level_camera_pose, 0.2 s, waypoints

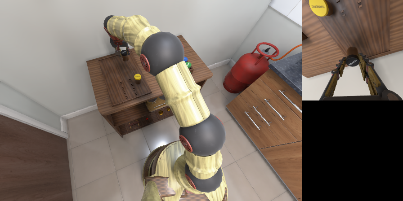R -180 626 703, -1 92 39, -100 -1 -3, 44. Camera 1535, 0 88 47, 100 0 0
R455656426499592539400499497044

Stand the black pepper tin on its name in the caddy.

R492654419510592537404500526035
